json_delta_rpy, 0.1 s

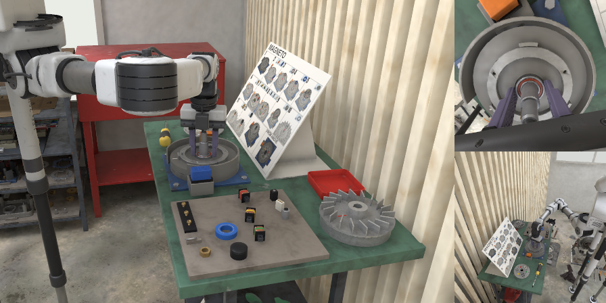R 586 120 43, 0 0 -100, 100 -7 0, 44. Base. Camera 636 -888 519, 1 90 -43, 100 0 2

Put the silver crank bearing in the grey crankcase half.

{"arm": {"grip": 0.53}}
